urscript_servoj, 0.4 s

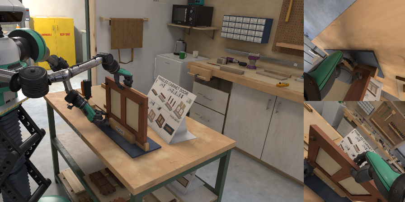R joints 81 4 -74 68 70 -55 5, 546 171 281, 9 11 -99, 54 83 14, 12, tips 21 44 119, 23 73 125, 3 69 124, -10 40 66, -21 39 60. L joints 9 60 -53 124 -13 -61 -33, 406 267 57, 73 62 -28, -32 67 67, 24, tips 15 -28 124, 24 -67 125, 7 -68 125, -10 -41 66, -21 -39 60. Torso joints 378. Base. Camera 830 -1025 700, -10 93 -37, 99 13 6
servoj([1.4151, 0.0699, -1.2916, 1.1837, 1.2291, -0.9670, 0.0883]) # right
rq_move(223) # right
set_thumb([0.021, 0.044, 0.119]) # right
set_index([0.023, 0.073, 0.125]) # right
set_middle([0.003, 0.069, 0.124]) # right
set_ring([-0.010, 0.040, 0.066]) # right
set_little([-0.021, 0.039, 0.060]) # right
servoj([0.1510, 1.0536, -0.9297, 2.1607, -0.2310, -1.0634, -0.5814]) # left
rq_move(191) # left
set_thumb([0.015, -0.028, 0.124]) # left
set_index([0.024, -0.067, 0.125]) # left
set_middle([0.007, -0.068, 0.125]) # left
set_ring([-0.010, -0.041, 0.066]) # left
set_little([-0.021, -0.039, 0.060]) # left
set_torso([0.378])
set_base([0.000, 0.000, 0.0000])

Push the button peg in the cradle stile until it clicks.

servoj([1.4179, 0.0631, -1.2905, 1.1736, 1.2325, -0.9691, 0.0851]) # right
rq_move(255) # right
set_thumb([0.022, 0.071, 0.102]) # right
set_index([0.021, 0.050, 0.118]) # right
set_middle([0.004, 0.051, 0.116]) # right
set_little([-0.021, 0.039, 0.059]) # right
servoj([0.1614, 1.0765, -0.9168, 2.1448, -0.2040, -1.0283, -0.5877]) # left
rq_move(175) # left
set_thumb([0.015, -0.022, 0.126]) # left
set_index([0.024, -0.068, 0.125]) # left
set_middle([0.007, -0.067, 0.125]) # left
set_base([0.000, 0.000, -0.0003])
